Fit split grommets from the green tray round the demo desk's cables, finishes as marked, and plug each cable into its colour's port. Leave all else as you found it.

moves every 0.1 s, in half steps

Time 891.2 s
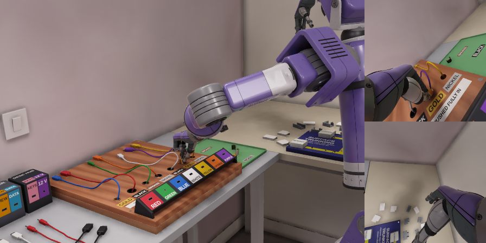C517 R630553733508588453480547586096t515488623i521606624m504606625r487607622e652528670 L492647616482597515554522419000t515459624i517446626m506455566r490459559e509573521

L503502503502500506500
L503504501503500503500
L503504501505500502500
L500506500
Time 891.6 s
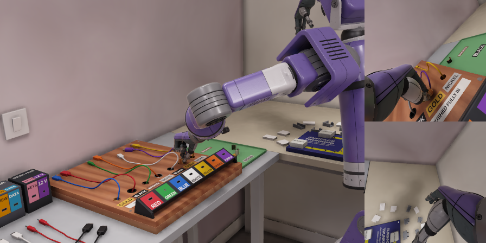C517 R630553733508588453480547586096t515488623i521606624m504606625r487607622e652528671 L492647616479596517553526419000t514459624i517446626m506455566r490459559e509573521

L499506498504502498500
L497506499502500490500t503494499
L493506499498498486500
L493504499491498482500
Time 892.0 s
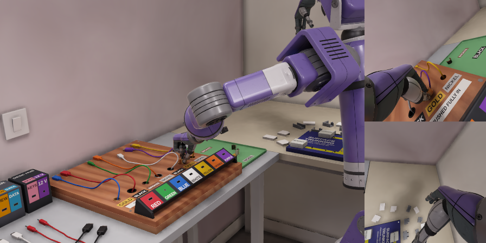C517 R630553733508588453480547586096t515488623i521606624m504606625r487607622e652528671 L492647616484597518555524420000t515459625i517446626m506455566r490459559e509573520

L494506502481500480500t501493498
L497504503475500482500
L497504503472500484500
L497506503470500484500
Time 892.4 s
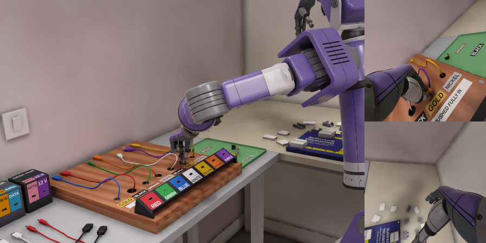C517 R630553733508588453480547586096t515488623i521606624m504606625r487607622e652528671 L491648616497600502557503418000t515459625i517446626m506455566r490459559e508573525

L500508504470500484500
L501506502478500489500
hold
hold
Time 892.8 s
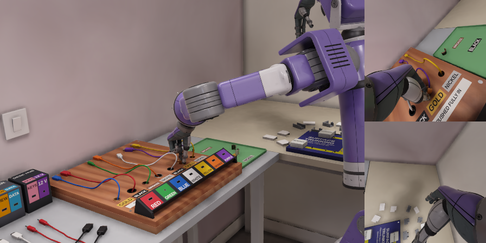C517 R630553733509588453480547586096t515488623i521606624m504606625r487607622e652528671 L491648617504599488556487418000t514459625i516445626m506455566r490459559e506574530

hold
L501506497
L501506497499498503500
L504502498502496510500
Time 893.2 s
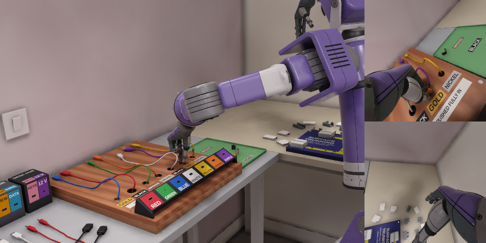C517 R630553733508588453480547586096t515488623i521606624m504606625r487607622e652528671 L491648617503599488557488419000t514459625i516445626m506455566r490459559e506574531

L504500498503494518500
L504500498504494520500
L504498498504492520500
L504498498506488519500
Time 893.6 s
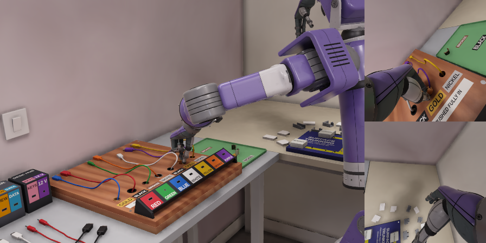C517 R630553733508588453480547586096t515488623i521606624m504606625r487607622e652528671 L491647617490599491561498421000t514459625i517445626m506455566r490459559e507575530

L504498500505484517500
L504498498503484518500t501495498i500506498m500501501
L502498499501486517500r500500501
L500498500499488513500
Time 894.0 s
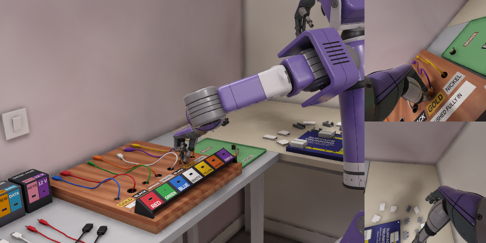C517 R630553733508588453480547586096t515488623i521606624m504606625r487607622e652528671 L492647617479597492569509428000t514459625i516446626m506456567r490459559e507578532

L500498500497492508500t501494498m500500501
hold
hold
hold
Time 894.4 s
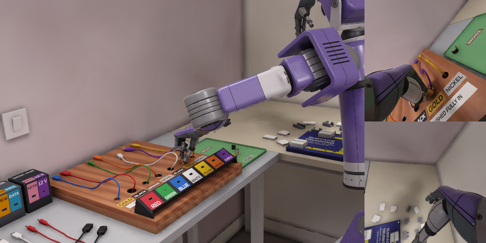C517 R630553733508588453480547586096t515488623i521606624m504606625r487607622e652528670 L492647617476596490571511431000t513459625i516446626m506456568r490459560e507579533

hold
L501502502501494508500
L501502502501488513500
L501502502500490511500
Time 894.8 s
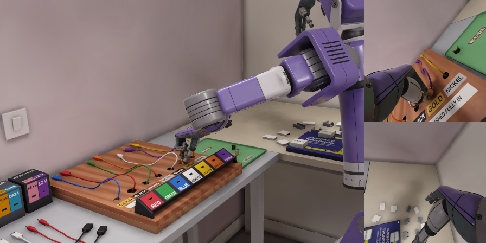C517 R630553733508588453480547586096t515488623i521606624m504606625r487607622e652528671 L492647617472595489574514434000t513459625i516446626m506456568r490459560e507581535

L501500502499492507500
L500502500496492506500
L498502501496494506500
Le498498510
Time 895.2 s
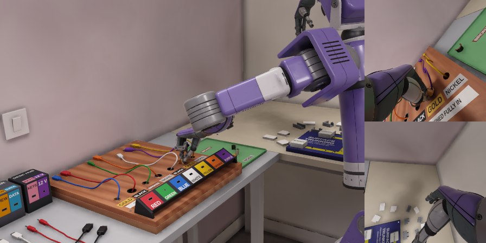C517 R630553733508588453480547586096t515488623i521606624m504606625r487607622e652528671 L492647617468593486576517438000t513459625i516447626m506456568r490459560e507583538

hold
hold
Lt503494499i500504499
Lt504493498i501505499
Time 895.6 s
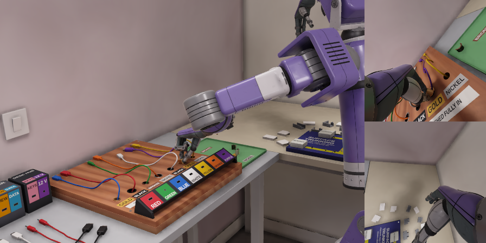C517 R630553733508588453480547586096t515488623i521606624m504606625r487607622e652528671 L492647617467593485576517438000t513460625i516447626m506456568r490459560e507582539

L500498500
L499494498t503492497m500500499
L498486496502498499500r500500499
L499478492506498498500
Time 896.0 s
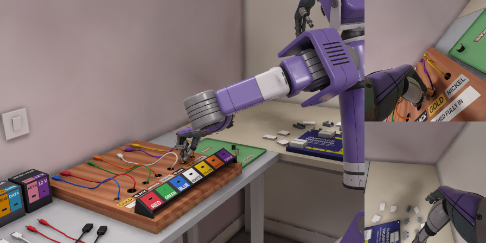C517 R630553733508588453480547586096t515488623i521606624m504606625r487607622e652528671 L492645617467593486577517438000t514459624i517446626m506456567r490459560e507581538

L498470484508500494500
L499466477511500491500
L498468475513500490500
L499472477511500491500
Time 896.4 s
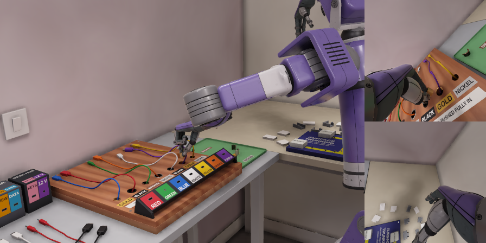C517 R630553733508588453480547586096t515488623i521606624m504606625r487607622e652528671 L491639612473596493578518440000t514459624i517446626m506456567r490459559e507576529

L499480483508500494500
L498488490507500495500
Lt502494498i501507497
L499498498
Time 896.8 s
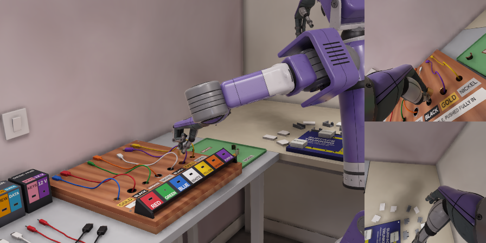C517 R630553733508588453480547586096t515488623i521606624m504606625r487607622e652528671 L491636610476597498579518441000t514459624i517446626m506456567r490459559e508572524

hold
hold
L500492500
L502482504
